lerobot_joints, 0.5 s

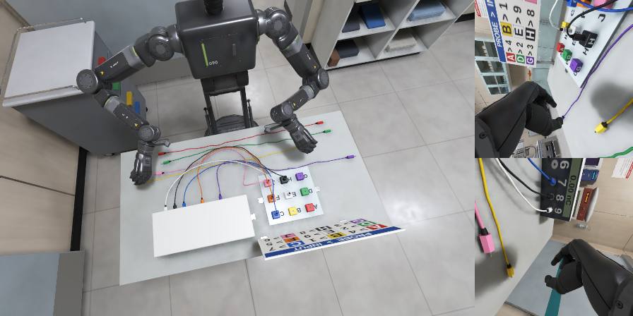R joints 20 76 -48 119 -5 -69 30, 425 -482 112, 22 -81 -55, 96 26 0, 13, tips 15 27 124, 15 67 126, 6 44 74, -10 40 66, -21 39 60. L joints 27 38 -42 120 -9 -106 23, 433 309 114, 0 67 -74, -100 -2 -2, 13, tips 15 -27 124, 15 -67 125, 6 -43 74, -10 -41 66, -21 -40 59. Torso joints 352. Base. Camera 770 -48 1003, -36 3 -93, 19 98 -5
{"right_j1.pos": 19.7, "right_j2.pos": 75.6, "right_j3.pos": -48.1, "right_j4.pos": 119.4, "right_j5.pos": -5.1, "right_j6.pos": -69.1, "right_j7.pos": 30.5, "right_grip.pos": 14, "right_thumb_x.pos": 15.1, "right_thumb_y.pos": 27.3, "right_thumb_z.pos": 124.3, "right_index_x.pos": 14.7, "right_index_y.pos": 66.8, "right_index_z.pos": 125.7, "right_middle_x.pos": 6.2, "right_middle_y.pos": 43.8, "right_middle_z.pos": 74.5, "right_ring_x.pos": -9.9, "right_ring_y.pos": 39.7, "right_ring_z.pos": 65.9, "right_little_x.pos": -21.1, "right_little_y.pos": 38.7, "right_little_z.pos": 59.8, "left_j1.pos": 27.2, "left_j2.pos": 38.4, "left_j3.pos": -42.5, "left_j4.pos": 120.3, "left_j5.pos": -8.6, "left_j6.pos": -105.6, "left_j7.pos": 22.7, "left_grip.pos": 13, "left_thumb_x.pos": 15.2, "left_thumb_y.pos": -27.4, "left_thumb_z.pos": 124.4, "left_index_x.pos": 14.9, "left_index_y.pos": -66.6, "left_index_z.pos": 125.1, "left_middle_x.pos": 5.9, "left_middle_y.pos": -43.3, "left_middle_z.pos": 74.0, "left_ring_x.pos": -10.2, "left_ring_y.pos": -40.8, "left_ring_z.pos": 65.8, "left_little_x.pos": -21.3, "left_little_y.pos": -39.6, "left_little_z.pos": 59.1, "t1.pos": 351.8, "forward.pos": 0.0, "left.pos": 0.0, "turn_left.pos": 0.0}

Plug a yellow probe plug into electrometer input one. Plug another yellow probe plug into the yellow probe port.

{"right_j1.pos": 19.8, "right_j2.pos": 69.8, "right_j3.pos": -47.5, "right_j4.pos": 113.9, "right_j5.pos": -5.2, "right_j6.pos": -80.1, "right_j7.pos": 33.2, "right_grip.pos": 14, "right_thumb_x.pos": 15.2, "right_thumb_y.pos": 27.5, "right_thumb_z.pos": 124.8, "right_index_x.pos": 14.4, "right_index_y.pos": 66.7, "right_index_z.pos": 125.7, "right_middle_x.pos": 6.1, "right_middle_y.pos": 44.0, "right_middle_z.pos": 74.1, "right_ring_x.pos": -9.9, "right_ring_y.pos": 40.0, "right_ring_z.pos": 65.0, "right_little_x.pos": -20.9, "right_little_y.pos": 38.6, "right_little_z.pos": 59.9, "left_j1.pos": 23.2, "left_j2.pos": 40.5, "left_j3.pos": -53.1, "left_j4.pos": 121.1, "left_j5.pos": -22.6, "left_j6.pos": -109.3, "left_j7.pos": 21.6, "left_grip.pos": 13, "left_thumb_x.pos": 15.1, "left_thumb_y.pos": -27.4, "left_thumb_z.pos": 124.4, "left_index_x.pos": 14.7, "left_index_y.pos": -66.2, "left_index_z.pos": 125.1, "left_middle_x.pos": 5.8, "left_middle_y.pos": -43.5, "left_middle_z.pos": 74.3, "left_ring_x.pos": -10.2, "left_ring_y.pos": -40.8, "left_ring_z.pos": 66.0, "left_little_x.pos": -21.7, "left_little_y.pos": -39.6, "left_little_z.pos": 58.5, "t1.pos": 351.8, "forward.pos": 0.0, "left.pos": 0.0, "turn_left.pos": 0.0}
